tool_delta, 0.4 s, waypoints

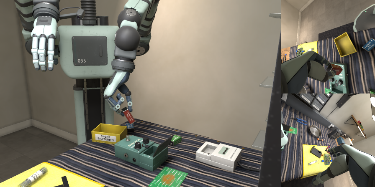R -220 83 588, 0 100 0, 17 0 -99, 81, tips 13 -10 103, 18 89 104, 3 90 105, -11 90 102. L -45 228 643, 44 90 -3, 87 -42 25, 6, tips 13 -26 104, 14 -50 105, 5 -38 53, -8 -36 47. Camera 348, 0 26 96, 100 0 0

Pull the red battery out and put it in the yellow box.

R501500500 L570475496493479541494t501488496i502511496m500500500r500500500
